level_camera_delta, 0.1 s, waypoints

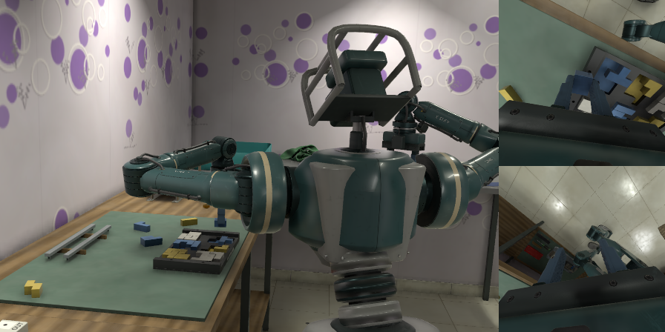R 450 277 1581, 0 100 -1, 77 0 -64, 57. L -69 423 1570, -1 100 1, 5 1 -100, 28. Base. Camera 499, 1 17 99, 100 -3 0

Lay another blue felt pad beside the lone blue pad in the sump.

R500500500500501500500 L486506440499522500496 B500500500
